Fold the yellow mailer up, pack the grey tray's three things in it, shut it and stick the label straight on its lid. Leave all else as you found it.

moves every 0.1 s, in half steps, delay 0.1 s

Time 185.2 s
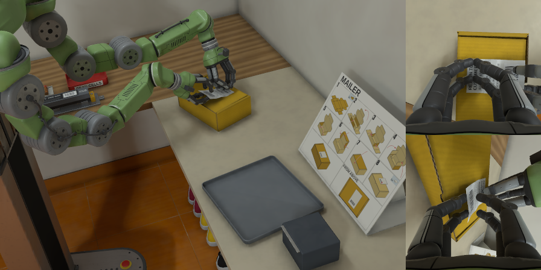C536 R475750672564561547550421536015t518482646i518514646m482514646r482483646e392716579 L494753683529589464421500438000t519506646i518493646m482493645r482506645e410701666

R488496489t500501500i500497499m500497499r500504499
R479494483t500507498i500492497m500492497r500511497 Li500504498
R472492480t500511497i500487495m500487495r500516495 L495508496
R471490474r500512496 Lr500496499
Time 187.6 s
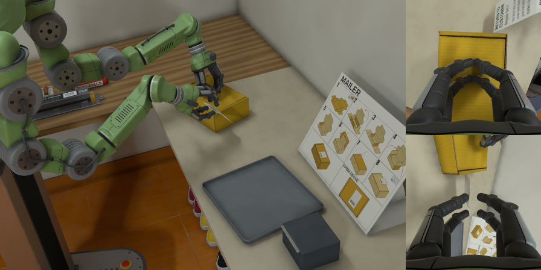C536 R480738628564561546550421536014t518485647i518515646m482515646r482484647e383724553 L482753674529589464421500438000t519506646i518493646m482492646r482505646e398706658

L500512500m500503499
L497504499
R499498498 L496492498r500496499
L495480496t500498499r500496499
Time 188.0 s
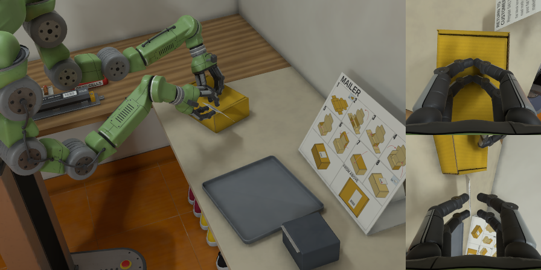C536 R480738628564562546550421536014t518485647i518515646m482515646r482486646e383724553 L483753674529589464421500438000t519506646i518493646m482492645r482506646e398706658

L479476483
Rr500500501 L463484472
Rr500499501 L466500474
L484514487
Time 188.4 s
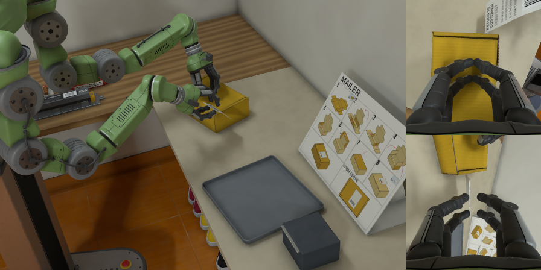C536 R480738629564562546550421536014t518485647i518515646m482515646r482486646e383724553 L478751671529589464421501438000t519507646i518493646m482492646r482505646e394707656

L497522495
L500522500
L500512500
hold
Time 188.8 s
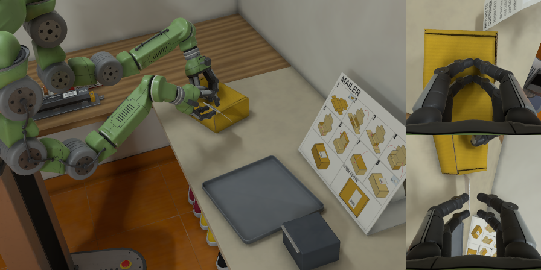C536 R480738628564562546550421536014t518485647i518515646m482515646r482485647e384724553 L477754670529589464421501438000t519507646i518493646m482493645r482506646e393708655

hold
hold
Lt500497499
hold
hold
R500500500
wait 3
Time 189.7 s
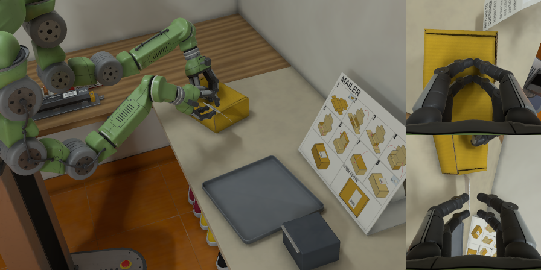C536 R480738628564562546550421536014t518485647i518515646m482515646r482485647e384724553 L477754670529589464421501438000t519506646i518493646m482493645r482506646e393708655

Rr500499499 L496492498
L497474502
L494450523
L487438546
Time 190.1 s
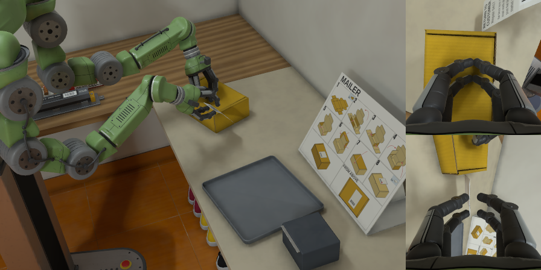C536 R480738629564562546550421536014t518485647i518515646m482515646r482485646e384724553 L477751671529589464421500438000t519506646i518493646m482492646r482505646e393706656

L479448566
L474462577t500498499
Rr500501501 L472472582
L474474584
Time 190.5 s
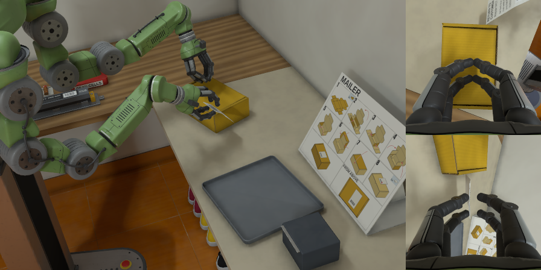C536 R480738629564562546550421536014t518485647i518515646m482515646r482484646e384724553 L473741686529588463421500438000t519506646i518493646m482492646r482505646e395699664

L474474584
L474474577
L480482546
hold
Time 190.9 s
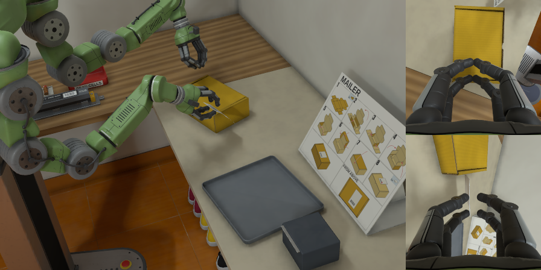C536 R480738629564562546550421536014t518485647i518515646m482515646r482485647e383724553 L468736703529588463421500438000t519506646i518493646m482492646r482505646e396693672

hold
L499498496
hold
hold
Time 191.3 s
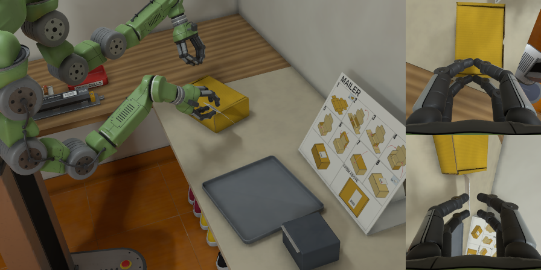C536 R480738628564562546550421536014t518485647i518515646m482515646r482485647e383724553 L467736703529589464421500438000t519506646i518493646m482492646r482505646e396693672

R501492502t500501500i500499500m500499500 L526522488
R504484502t500505500i500495500m500496500r500501500 L550540477499502498500
R507482503 L542532480
R507482510t500505500i500495500m500496500
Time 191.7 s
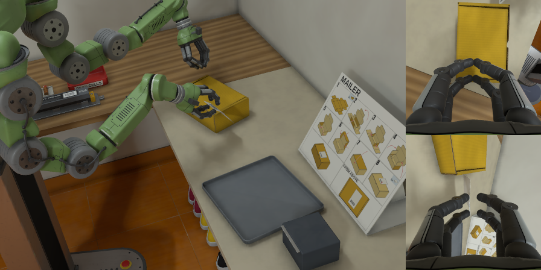C536 R481736629564562546550421536009t518488647i518513647m482513646r482485647e385723554 L474741701529588462421500439000t519506646i518493646m482492646r482505646e400696672

R507478543t500505500i500495500m500495500
R504476579500498500500t500505500i500495500
R496484600t500505500i500495500m500495500
R489498605500498500500t500501500i500499500m500499500r500502500
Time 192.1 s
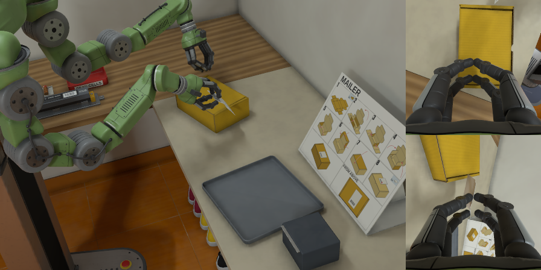C536 R482732641563562547550421537000t518493647i518508647m482508646r482486647e391719563 L475742701529588463421500439000t519506646i518493646m482492646r482505646e400696672

R486504602t500504498i500494497m500495498r500507498
R483506602502498499500t500507496i500489494m500491495r500512495
R482508600t500509495i500486493m500489494r500512495 Lt500497499
R481514591502498499500r500508496
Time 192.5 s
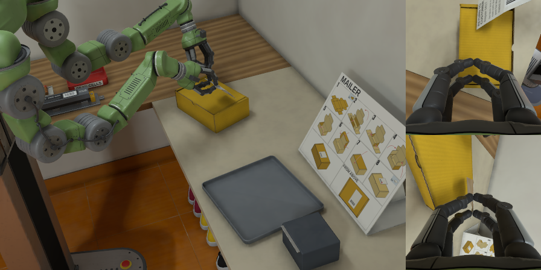C536 R480733661563562547549421537000t518494646i518507646m482505645r482490646e393714573 L475742701529588463421500439000t519506646i518493646m482492646r482505646e400696672

R483526559i500488494m500492496
R487540520500498500500
R485542495r500507497e499506498 Le505516504
R482534483
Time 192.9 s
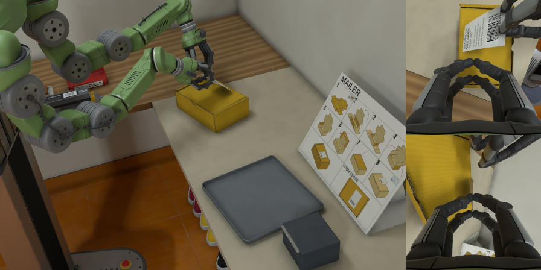C536 R477740674563562547549421538000t518494646i518506646m482504645r482491645e394712580 L475742701529588463421500439000t519506646i518493646m482492646r482505646e400697672

R479530483 L498498497
R480530484
R482534488
R486532490 Lt500498499
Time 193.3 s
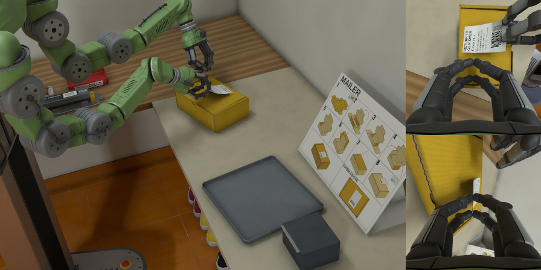C536 R473747671563562548549421538000t518494646i518506646m482504645r482491645e391716577 L475742701529588463421500439000t519506646i518493646m482492646r482505646e400698672

R491518494
hold
R498498497
hold
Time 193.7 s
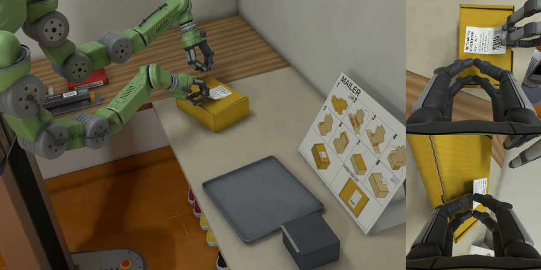C536 R472751670563562548549421538000t518494646i518506646m482504645r482491645e390717576 L475742701529588463421500439000t519506646i518493646m482492646r482505646e400698672

hold
hold
R498498497
hold
R497498495
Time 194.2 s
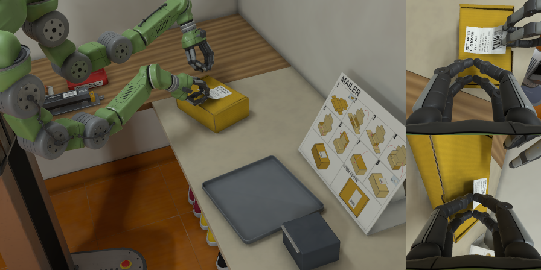C536 R472751670563562548549421538000t518494646i518506646m482504645r482491645e390717576 L475742701529588463421500439000t519506646i518493646m482492646r482505646e400698672

hold
hold
hold
R499496496500496500500r500506498
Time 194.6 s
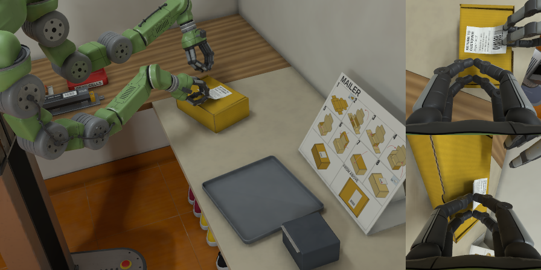C536 R472751670563562548549421538000t518494646i518506646m482504645r482491645e390717576 L475742701529588463421500439000t519506646i518493646m482492646r482505646e400698672

R500496493500492500500
R501498490503490501500
R501498490502492499500
R500498493500494500500
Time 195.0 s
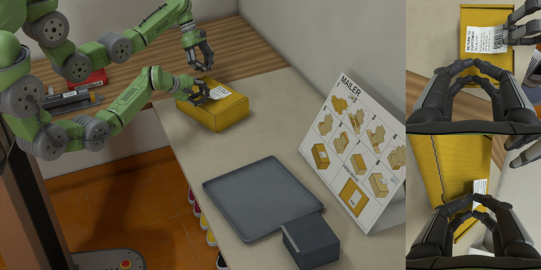C536 R472750669560561552546421540000t518494646i518506646m482504644r482491645e390718573 L475742701529588463421500439000t519506646i518493646m482492646r482505646e400698672

hold
R498498497500500500500
hold
hold
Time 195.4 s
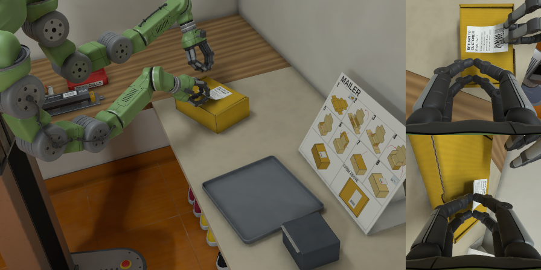C536 R472750669559561552546421541000t518494646i518506646m482503644r482491645e390718573 L475742701529588463421500439000t519506646i518493646m482492646r482505646e400698672

L504518483500496500500
L509540470500494500500
L510546467
L508538476500496500500
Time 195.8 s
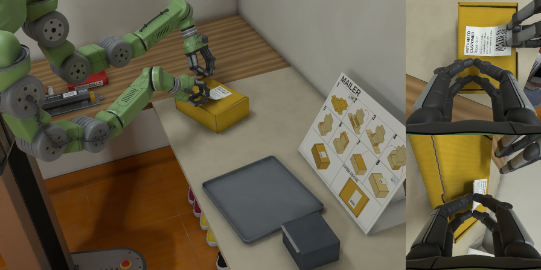C536 R472750669559561552546421541000t518494646i518506646m482503644r482491645e390718573 L476748697530588463422500437000t519506646i518493646m482492646r482505646e399701670

R499498498 L503532486
L498524494
L499512498
Lm500503499
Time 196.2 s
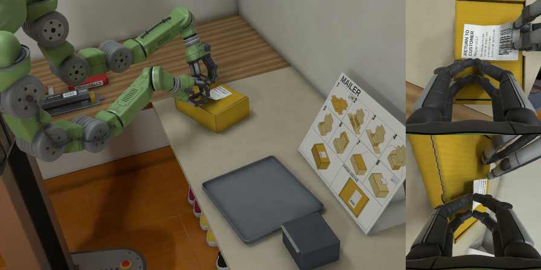C536 R472750669559561552546421541000t518494646i518506646m482503644r482491645e390718573 L477753695530588464423500436000t519506646i518493646m482493645r482505646e399705668

hold
hold
R503488501
R505476504
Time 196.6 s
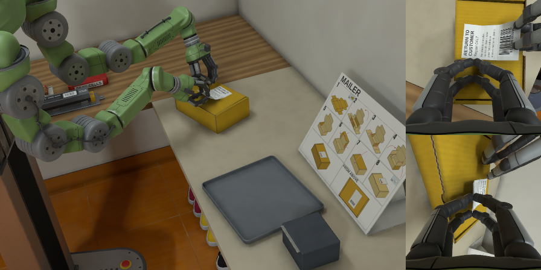C536 R473750669559561552546421541000t518494646i518506646m482503644r482491645e390717574 L477753695530588464423500436000t519506646i518493646m482493645r482506646e399705668

R509468506
R510468508 L496504498500500500500
R511466510
R514470510
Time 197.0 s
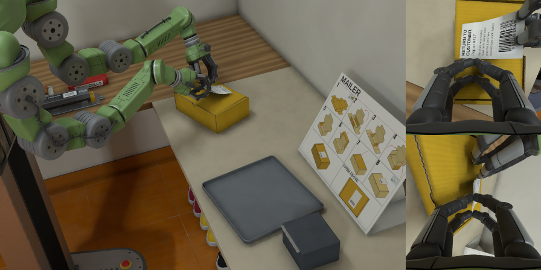C536 R475743671559561552546421541000t518494646i518506646m482503644r482491645e392714576 L477753695530588464423500436000t519506646i518493646m482493645r482506646e399705668

R515468512
R514464510
R513460508
R509460506 Lt500492496i500512494m500511495r500488494
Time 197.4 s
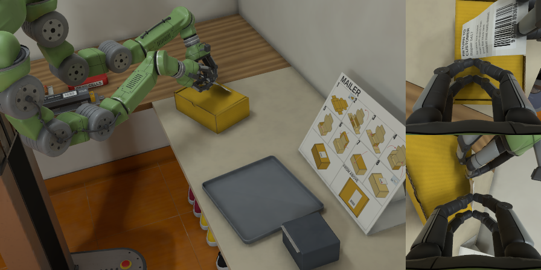C536 R478736673559561552546421541000t518494646i518506646m482503644r482491645e395710579 L477753695530588464423500436000t519506646i518493646m482493645r482506646e399705668

R505472504 Lt500479489i500529482m500528483r500471482
Lt500469479i500542467m500541468r500458466
Lt500469478i500542465m500542466r500458465
hold
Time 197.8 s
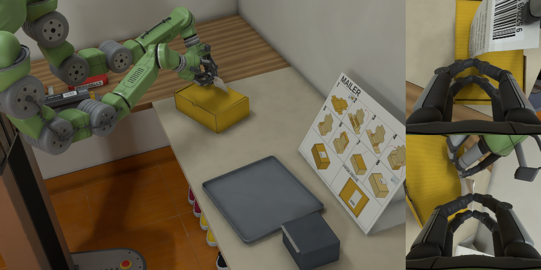C536 R479733674559562552546421541000t518494646i518506646m482503644r482491645e396708580 L477754695530588464423500436000t519504645i518495645m482494644r482503644e399705668

hold
L494494499t500473481i500539469m500539470r500462469
Rt500509495i500487494m500493497r500506498 L491486504t500479486i500532477m500532478r500469477
L480476518t500485491i500524485m500524486r500477485
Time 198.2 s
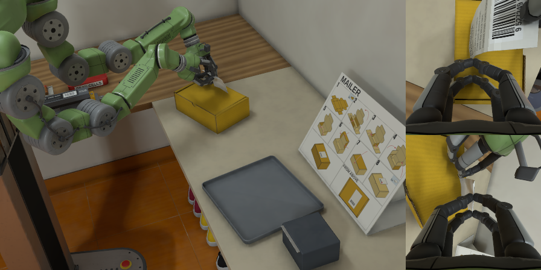C536 R479733674559561552546421541000t518494646i518506646m482503644r482491645e396709580 L477753695530588464423500436000t519504645i518495645m482494644r482503644e399705668

L472468530t500492495i500515492m500515492r500486492
L472454530t500499499i500505498m500505498r500496498
L478442524t500502500i500499500m500499500r500500499
L486458511
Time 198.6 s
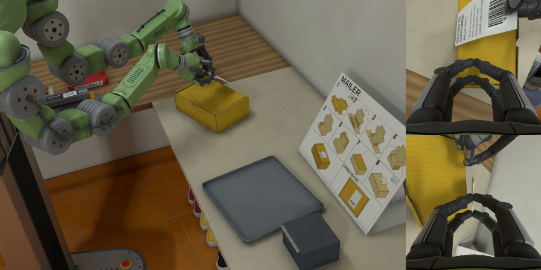C536 R479733674559561552546421541000t518494646i518506646m482503644r482491646e396709580 L472744702531588464423500436000t519507645i518494646m482493645r482505645e397700671

L494482502r500499499
Lt500494496i500508495m500509495r500491495
Lt500502501i500499502m500497502r500504502
Lt500503501i500498502m500496502
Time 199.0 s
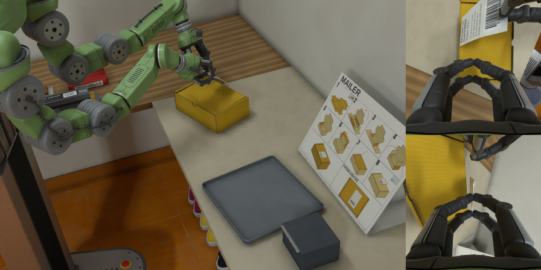C536 R479733674559561552546421541000t518494646i518506646m482503644r482491646e396709580 L471742702530588464423500436000t519507645i518494645m482492645r482505644e397698672

L496498498t500504501i500497502
R497502495499498498500 Lt500501501i500500501m500500501r500501501
R495508489495494496500 Li500501500r500499500
R495514484494492494500 Li500502500m500503500r500498500
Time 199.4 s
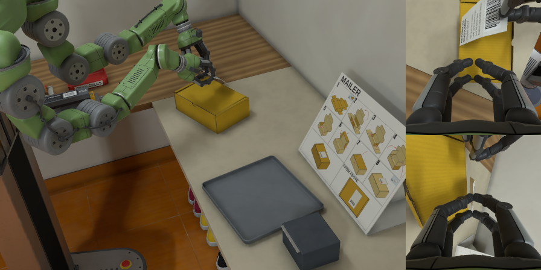C536 R479734673559562552544421543000t518494646i518506646m482503644r482491646e396709579 L471742702530588464423500436002t519510646i518492647m482489647r482509647e397698672

R494516483494492494500 Lt500497500i500502500m500504500r500498500
R494512487495494496500 Lt500497500i500502500m500504500r500498500
R496504493 Lt500496500r500498500
R498500497 Lt500489494i500519490m500517491r500483491
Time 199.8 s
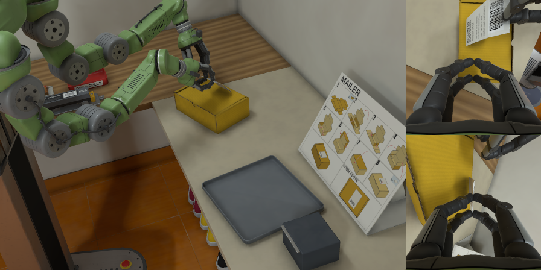C536 R478737671558562553540422547000t518494646i518506646m482503644r482491646e395711577 L471742702530588464423500436000t519508647i518493648m482492647r482507647e397698672

Lt500477485i500536475m500534476r500466477
Lt500474481i500540469m500538470r500462471
R497506495 Lt500481488i500530479m500529480r500471481
R493518493 Lt500488493i500521487m500520488r500480488
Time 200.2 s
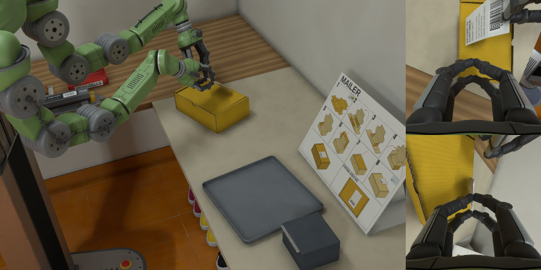C536 R478737671558562553540422547000t518494646i518506646m482503644r482491646e395711577 L471742702530588464423500436000t519505645i518495646m482495645r482505645e397698672

R488528489 Lt500496497i500512494m500510495r500490495
R484528487 Lt500502500i500502499m500501499r500499499
R481530486 Lm500501499
R481528486 Li500501499r500499499
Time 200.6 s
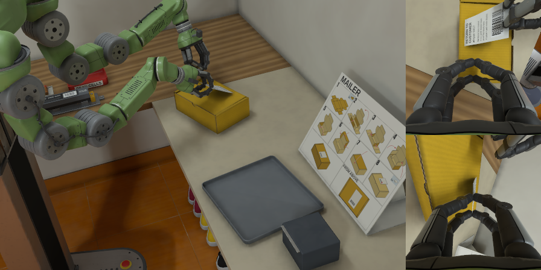C536 R475744669558562553540422547000t518494646i518506646m482503644r482491646e392715574 L471742702530588464423500436000t519508645i518495646m482493646r482506645e397698672

R484530487 Li500502499
R487530487
R490524492
R494512494
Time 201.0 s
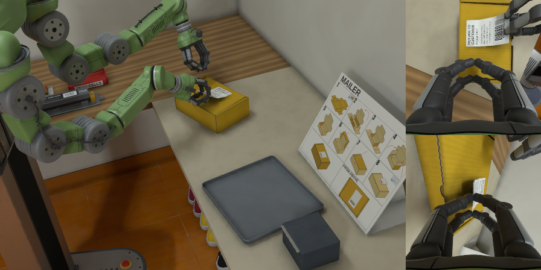C536 R473750667558562553540422547000t518494646i518506646m482503644r482491646e390718572 L471742702530588464423500436000t519508645i518495646m482493646r482507645e397698672

hold
Li500503499
hold
L512500482t500498499r500497499
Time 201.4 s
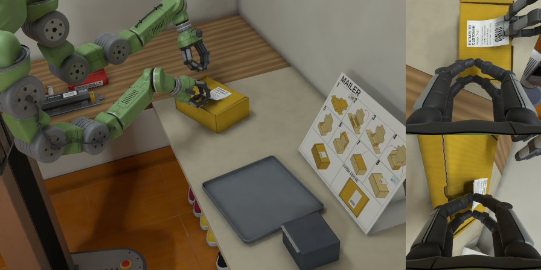C536 R473750666558562553540422547000t518494646i518506646m482503644r482491646e390718572 L471742702530588464423500436000t519508645i518495646m482493646r482507645e397698672

L537508454
L556514432m500503499
L562514424
L558516429
